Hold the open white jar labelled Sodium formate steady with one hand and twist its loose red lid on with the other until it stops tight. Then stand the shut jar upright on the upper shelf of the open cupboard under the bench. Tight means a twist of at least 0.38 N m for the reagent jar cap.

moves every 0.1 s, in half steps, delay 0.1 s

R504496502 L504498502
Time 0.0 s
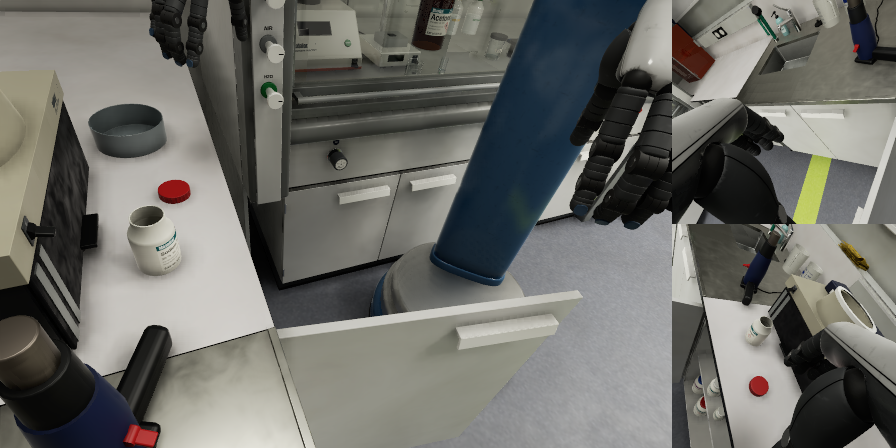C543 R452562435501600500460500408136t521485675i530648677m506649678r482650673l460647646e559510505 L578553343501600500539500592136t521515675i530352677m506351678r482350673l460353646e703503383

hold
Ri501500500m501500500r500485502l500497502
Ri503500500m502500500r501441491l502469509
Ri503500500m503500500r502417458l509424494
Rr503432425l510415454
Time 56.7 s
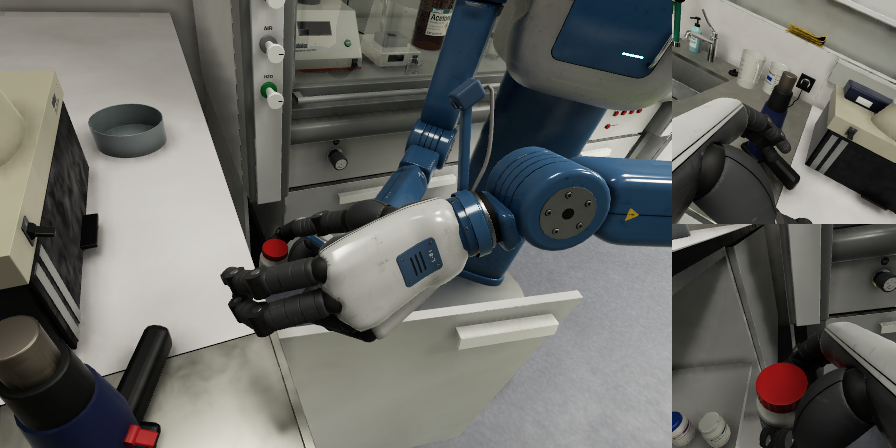C543 R481674402435576495493501600054t521529676i534602678m509606678r485560580l469559572e576624471 L490579322430556545554500584090t521489677i534378678m509378678r486443593l469444584e661543330

R501526502e495530491 Le496512495
R503520500e495522491 L502500503e496510498
R503512500e495514491 Le494506499
hold
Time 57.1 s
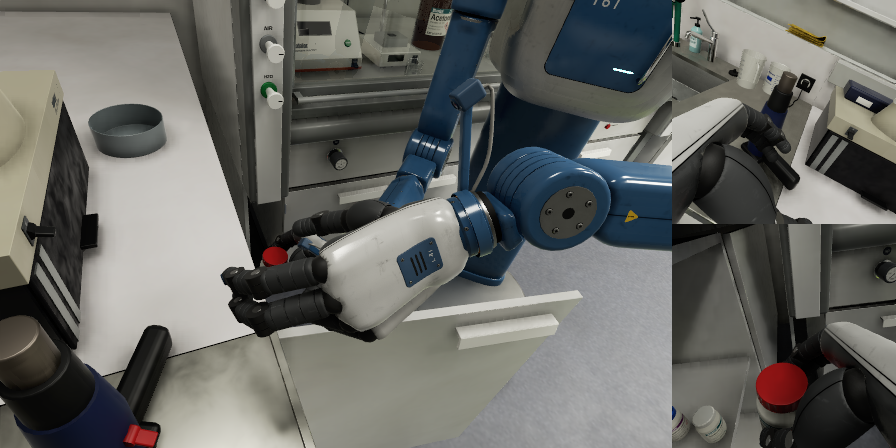C543 R481680402435576495493501600054t521529676i534602678m509606678r485560580l469559572e576630471 L490578322430556545554500584090t521489677i534378678m509378678r486443593l469444584e661546329

hold
hold
hold
R496500508501502502500 L504498502
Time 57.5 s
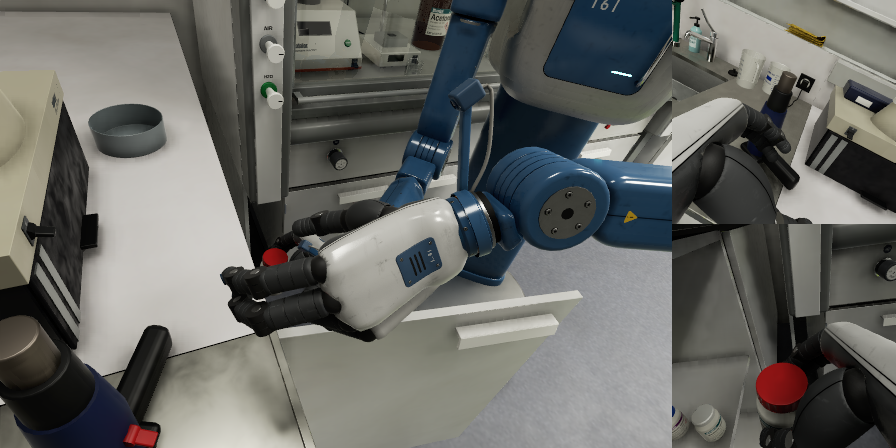C543 R481681402435576495493501600054t521529676i534602678m509606678r485560580l469559572e576631471 L490579322430556545554500584090t521489677i534378678m509378678r486443593l469444584e661546329

R489504519
R478510536502506499500
R466518550500508500500
R453524566500510500500
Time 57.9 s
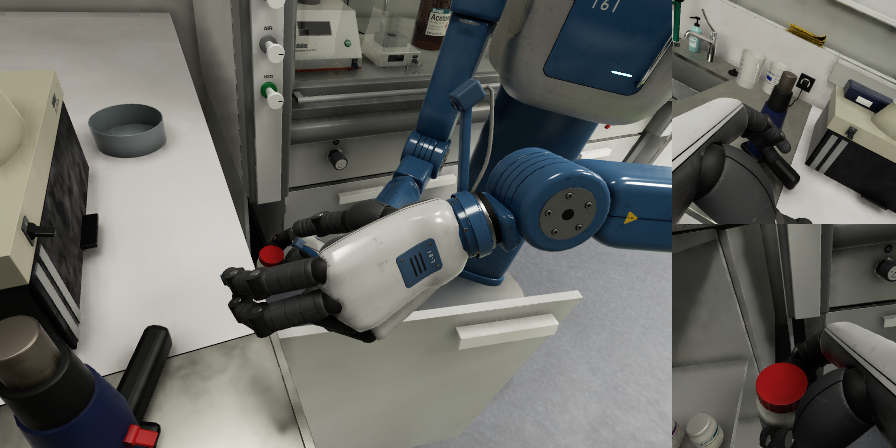C543 R477684407435576498496500600054t521529676i534602678m509606678r485560580l469559572e575631472 L490579322430556545554500584090t521489677i534378678m509378678r486443593l469444584e661546329

R448530575500512500500e469498519
R443530579500514500500e465498520
R443530582500514500500e465498517
R443530582500514500500e467496516
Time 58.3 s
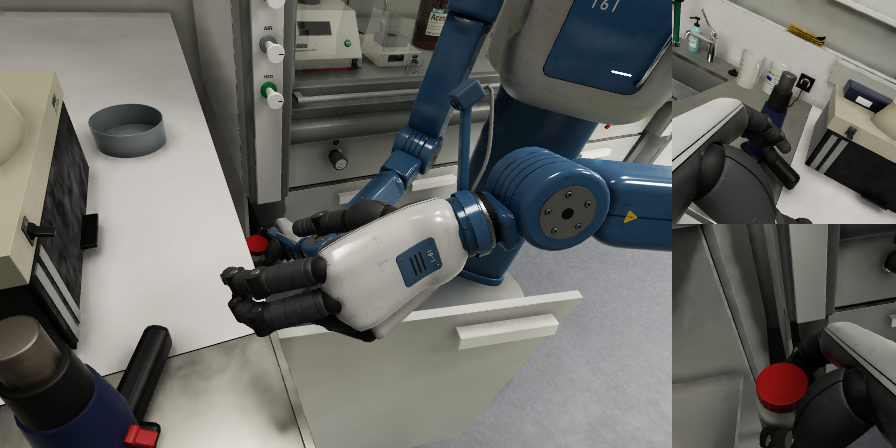C543 R465691422434575504505500600054t521529676i534602678m509606678r485560580l469559572e570631476 L490579322430556545554500584090t521489677i534378678m509378678r486443593l469444584e661546329

R443528579500512500500
R441528570500512500500
R439526559500510500500
R436522538500508500500
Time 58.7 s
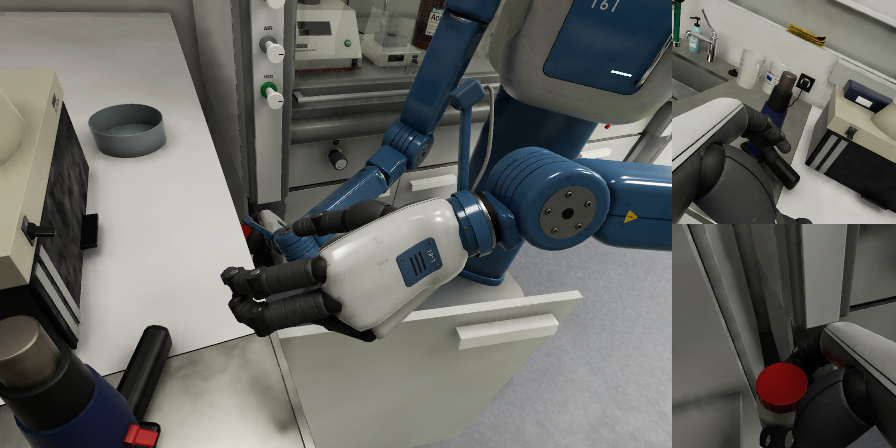C543 R452698438435575509514500599054t521529676i534602678m509606678r485560580l469559572e564630480 L490579322430556545554500584090t521489677i534378678m509378678r486443593l469444584e661546329

R434520517502506499500
R430516492
R427514476499502498500
R425512470
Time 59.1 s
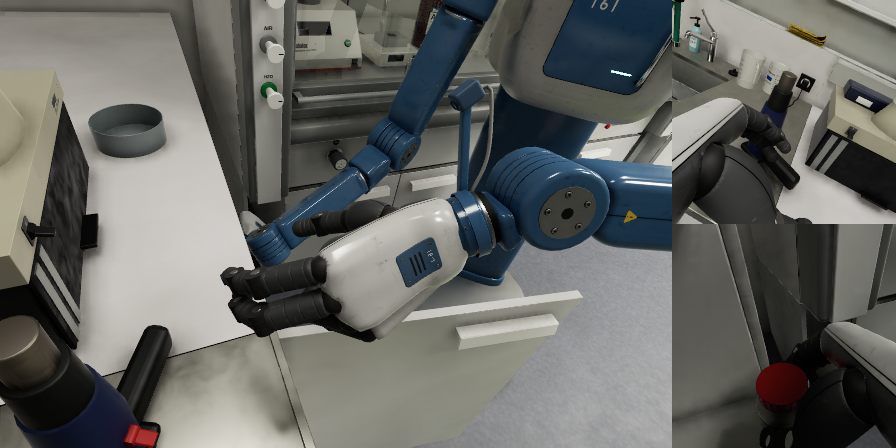C543 R438703441435575512518499598054t521529676i534602678m509606678r485560580l469559572e553627475 L490579322430556545554500584090t521489677i534378678m509378678r486443593l469444584e662546329

R427510469
R435508470
R446506474
R465502482
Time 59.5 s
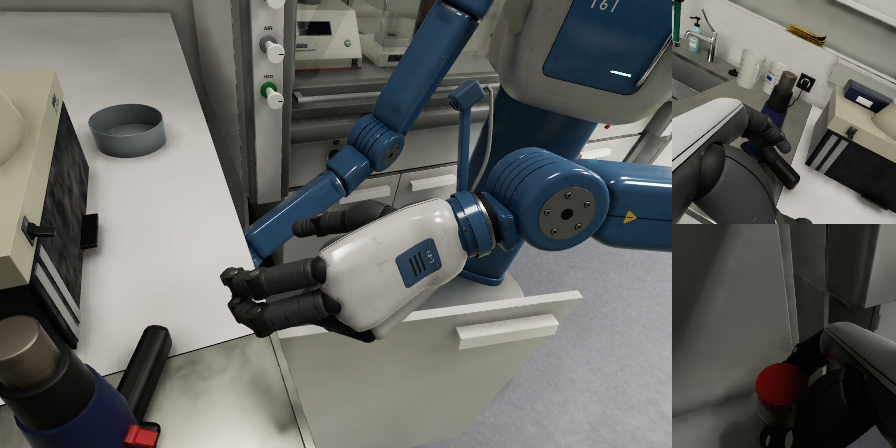C543 R424706436435575512518500598054t521529676i534602678m509606678r485560580l469559572e539620462 L490579322430556545554500584090t521489677i534378678m509378678r486443593l469444584e662546329

R478498489
hold
hold
R503494500
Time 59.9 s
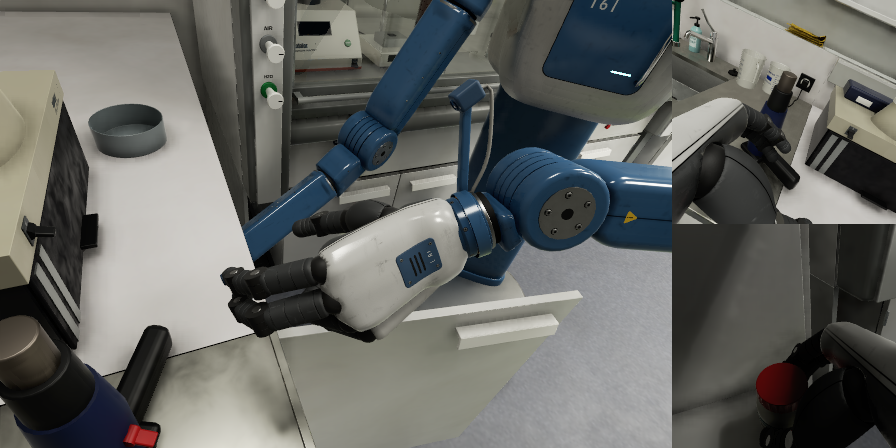C543 R419708433436576512518500598054t521529676i534602678m509606678r485560580l469559572e533616456 L490579322430556545554500584090t521489677i534378678m509378678r486443593l469444584e662546329

hold
hold
R503498500
R503502500t502538489i498484496
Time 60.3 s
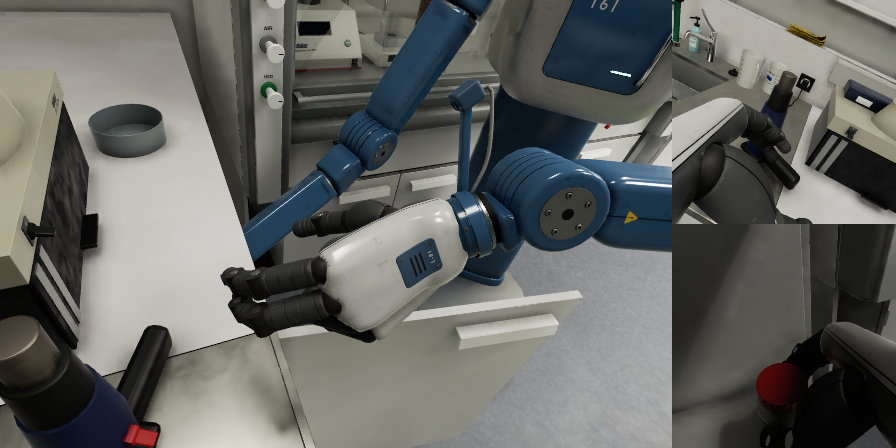C543 R419708433436576512518500598054t521529676i534602678m509606678r485560580l469559572e533616456 L490579322430556545554500584090t521489677i534378678m509378678r486443593l469444584e662546329

R503504500
R503504500
R503504500
R503504500
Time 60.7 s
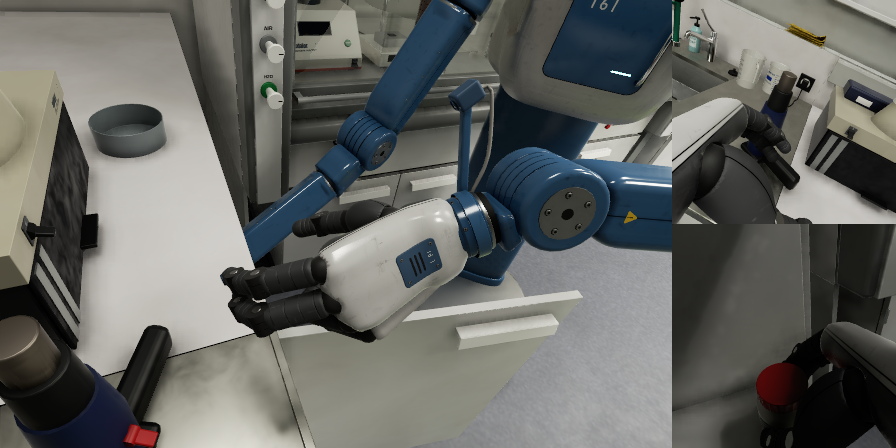C543 R419710433436576512518500598054t521529676i534602678m509606678r485560580l469559572e532616455 L490579322430556545554500584090t521489677i534378678m509378678r486443593l469444584e662546329

R501502502
R501504502
R504506502
R504494502
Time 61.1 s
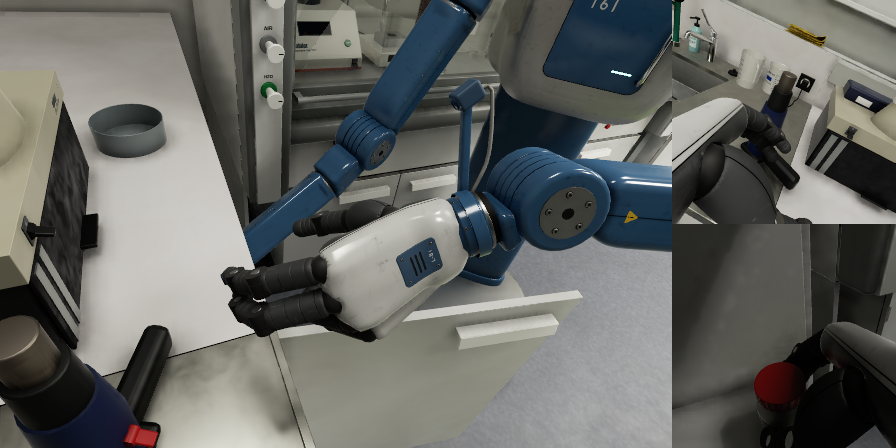C543 R418711433436576512518500598054t521529676i534602678m509606678r485560580l469559572e531615454 L490579322430556545554500584090t521489677i534378678m509378678r486443593l469444584e662546329

hold
hold
hold
hold
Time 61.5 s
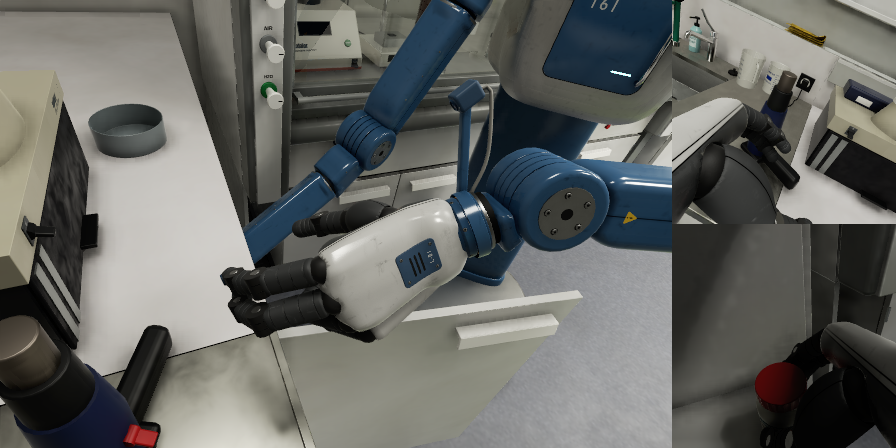C543 R418711433436576512518500598054t521529676i534602678m509606678r485560580l469559572e531615454 L490579322430556545554500584090t521489677i534378678m509378678r486443593l469444584e662546329

L504496502
Rt502529493i498487498m500484496
Rt501510498i499496499m500494499
R503496500t500499500i500501500m500501500
hold
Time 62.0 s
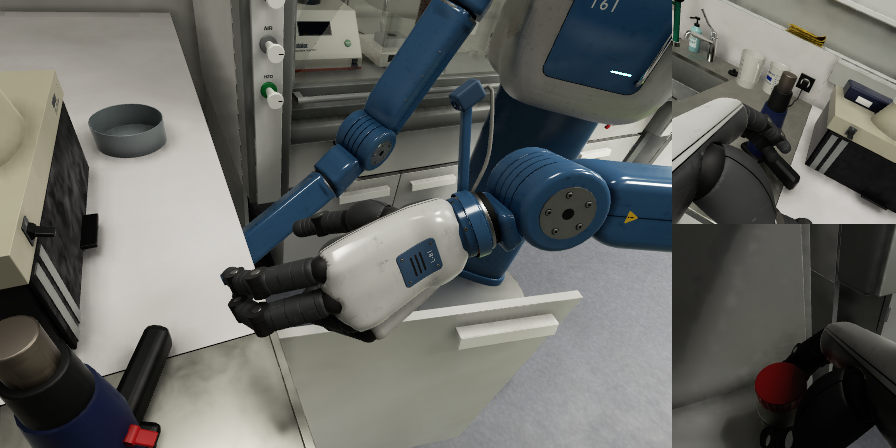C543 R418711433436576512518500598054t521529676i534602678m509606678r485560580l469559572e531615454 L490579322430556545554500584090t521489677i534378678m509378678r486443593l469444584e662546329

Ri500501500
Rt500500499m500501500
Rt500498500i500503500m500503500
Rt500494500i500507500m500507500r500499502l501498503
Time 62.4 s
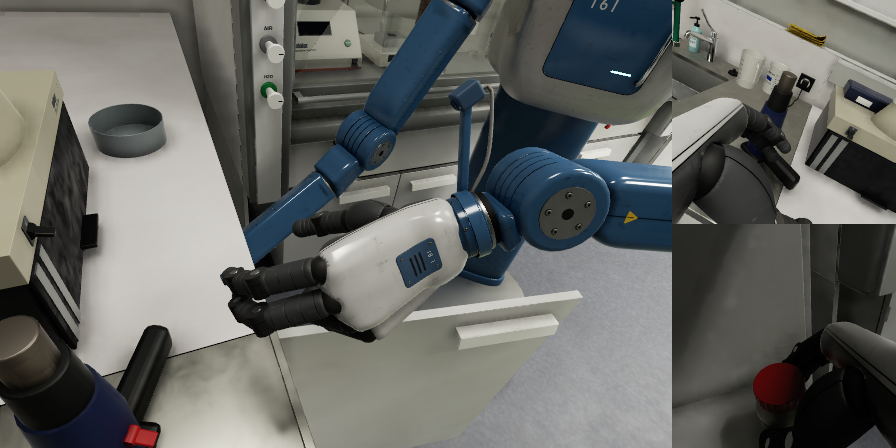C543 R418711433436576512518500598059t521526676i534604678m509608678r485560580l469559572e531615454 L490579322430556545554500584090t521489677i534378678m509378678r486443593l469444584e662546329

Rt500491500i499510500m500509500r500499505l500499505
Rt500490500i499511500m500510500r501496507l501496505
Ri500508500r501498508l500498507
Ri500504500m500503500r500499506l500500505
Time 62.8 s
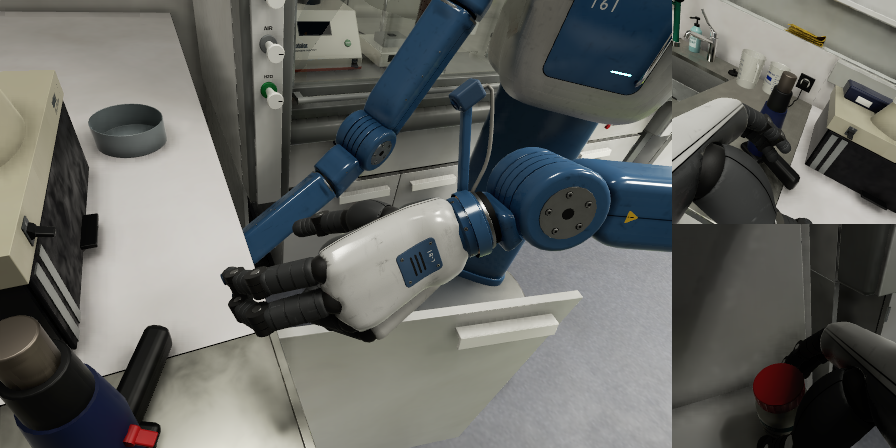C543 R419711433436576512518500598078t521517676i534615678m509618678r486558585l469557577e531615454 L490579322430556545554500584090t521489677i534378678m509378678r486443593l469444584e662546329

Rm500499500r499501505l501500505
Rr500500503l501500502
R504496502t501499500i500501500m500499500r500500503l501500502
R513494500t501497500i500503500m500502500l501500501
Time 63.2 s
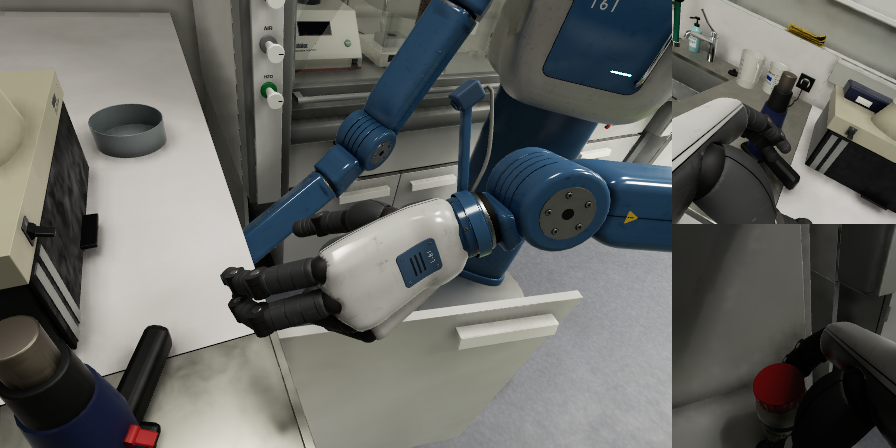C543 R418711433436576512518500598084t521514676i534619678m509620678r486557592l469556583e531615454 L490579322430556545554500584090t521489677i534378678m509378678r486443593l469444584e662546329

R526490497i500503500
R547484495m500502500
R566480493
R586478495 L504494502
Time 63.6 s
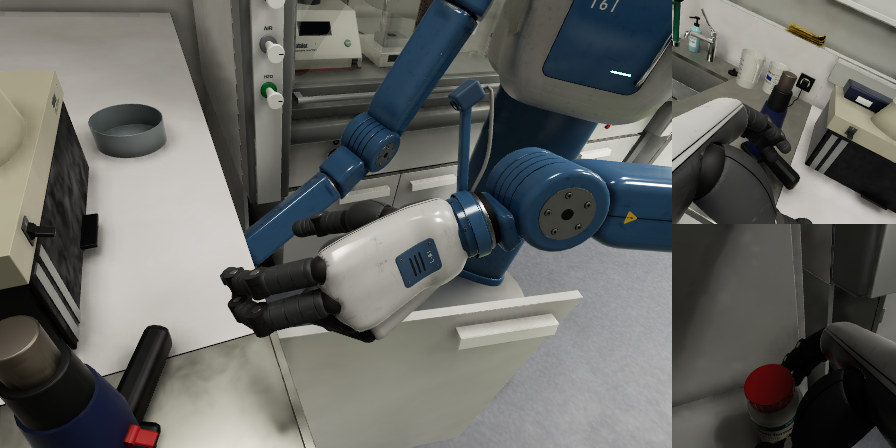C543 R423709432436576512518500598089t522511676i534621678m509621678r486557594l470556584e536618457 L490579322430556545554500584090t521489677i534378678m509378678r486443593l469444584e662546329

R594474499
R591474504 L502496503
R576476506
R555484505
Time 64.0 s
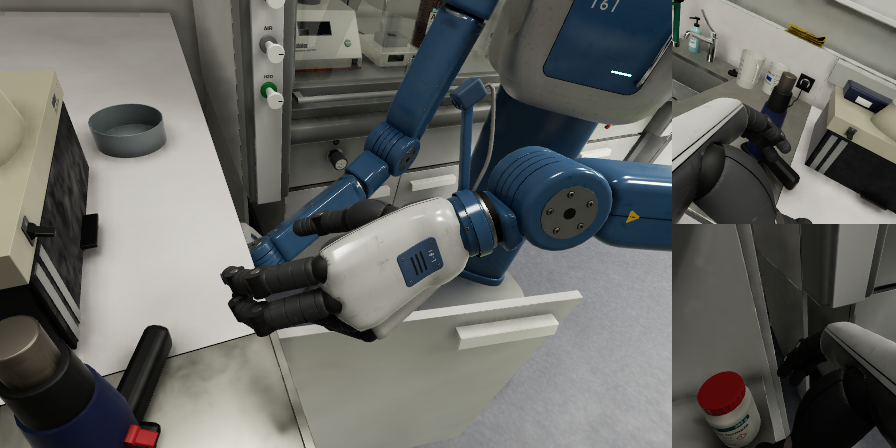C543 R441704432436576511518500598089t522511676i534622678m509622678r486557594l470556584e552626466 L490578322430556545554500584090t521489677i534378678m509378678r486443593l469444584e662546329

R535490502
R517494502
hold
hold
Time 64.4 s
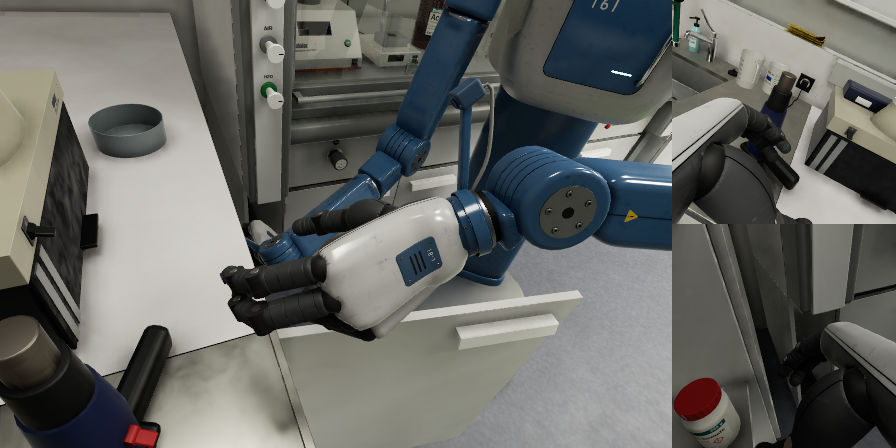C543 R449702432436576511518500598089t522511676i534622678m509622678r486557594l470556584e559628470 L490578322430556545554500584090t521489677i534378678m509378678r486443593l469444584e661546329

hold
hold
hold
hold
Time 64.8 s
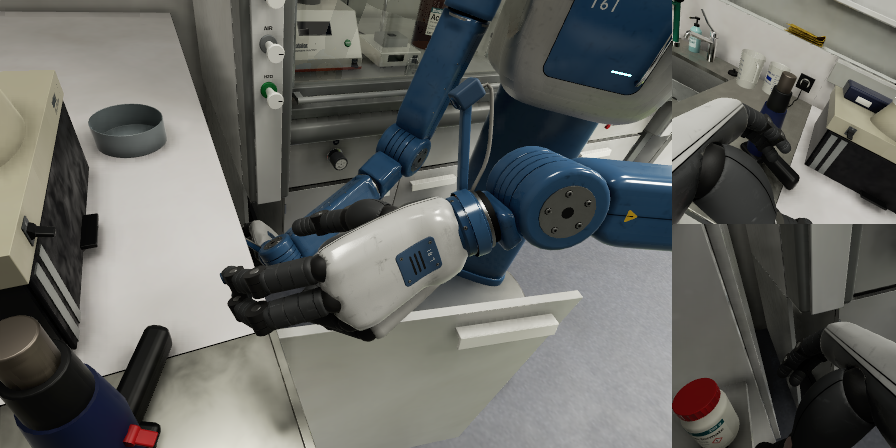C543 R449702432436576512518500598089t522511676i534622678m509622678r486557594l470556584e559628469 L490578322430556545554500584090t521489677i534378678m509378678r486443593l469444584e661546329

hold
hold
hold
hold
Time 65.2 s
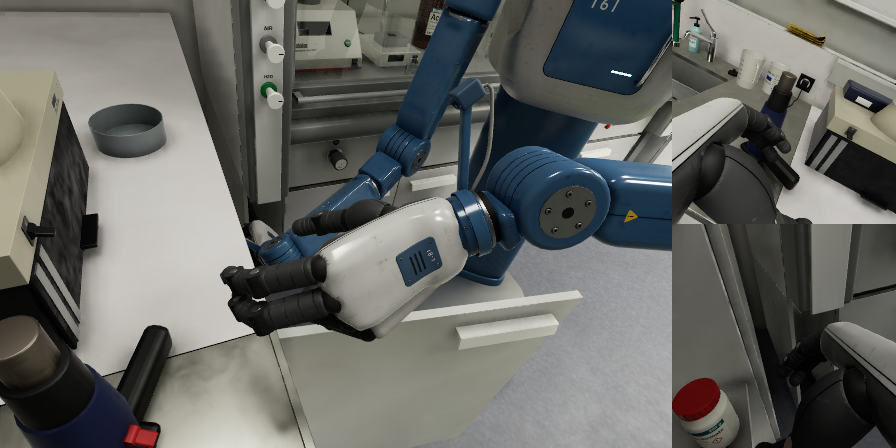C543 R449702432436576512518500598089t522511676i534622678m509622678r486557594l470556584e559628469 L490578322430556545554500584090t521489677i534378678m509378678r486443593l469444584e661546329

hold
hold
hold
hold
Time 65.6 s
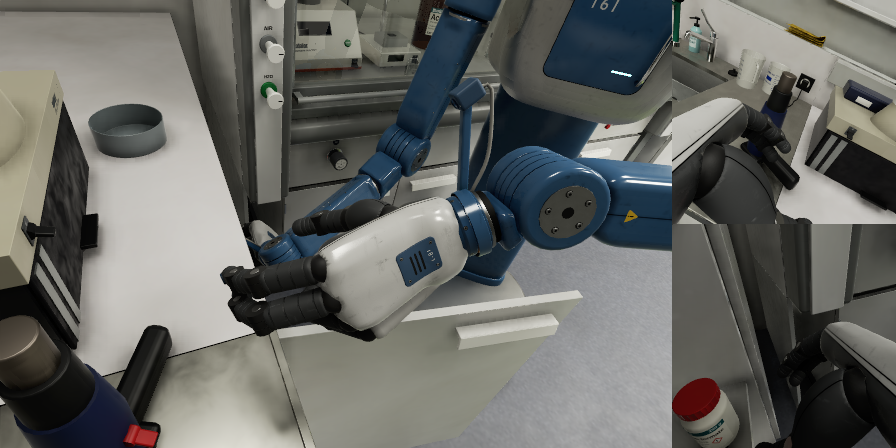C543 R449702432436576512518500598089t522511676i534622678m509622678r486557594l470556584e559628469 L490578322430556545554500584090t521489677i534378678m509378678r486443593l469444584e661546329

hold
hold
hold
hold
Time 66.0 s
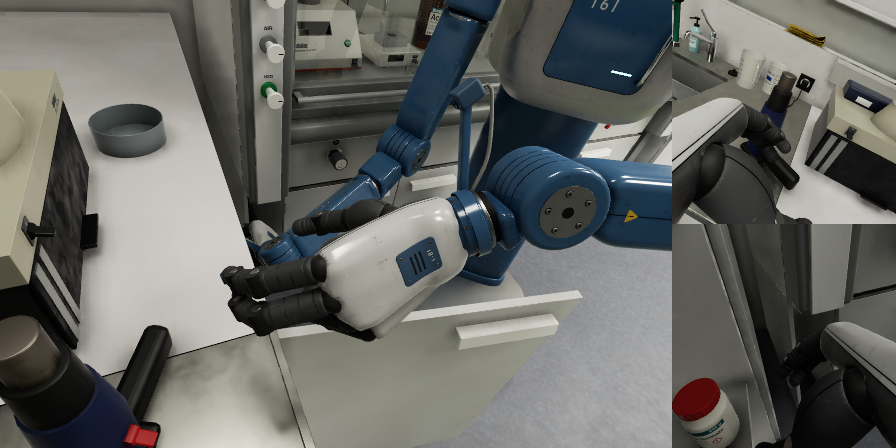C543 R449702432436576512518500598089t522511676i534622678m509622678r486557594l470556584e559628469 L490578322430556545554500584090t521489677i534378678m509378678r486443593l469444584e661546329

done
